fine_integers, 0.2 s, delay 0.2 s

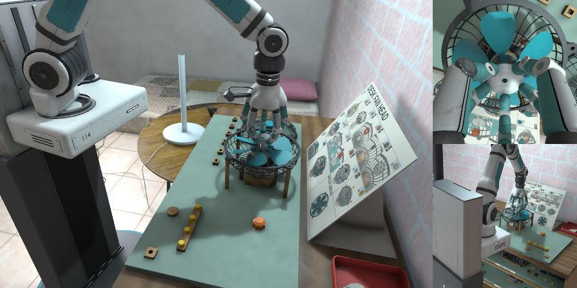R 548 203 162, 0 0 -100, 36 93 0, 42, tips 0 -27 147, 28 -9 147, 17 24 147, -18 25 147, -29 -10 147. Base. Camera 731 -505 567, -35 78 -52, 91 41 0
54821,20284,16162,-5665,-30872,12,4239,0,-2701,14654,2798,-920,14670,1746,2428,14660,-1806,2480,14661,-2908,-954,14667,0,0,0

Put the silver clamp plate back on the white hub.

54823,20297,14943,-5667,-30873,4,2753,0,-2033,14372,1802,-550,14207,1166,1702,14279,-1200,1682,14257,-1919,-666,14267,-1,20,-1
